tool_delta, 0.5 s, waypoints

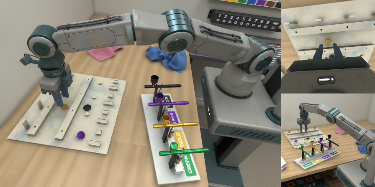R -232 484 442, 0 100 1, 13 -1 99, 35. Base. Camera 1341, 7 70 71, 100 -9 0

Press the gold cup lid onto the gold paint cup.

R500500505500500500500 B500500500
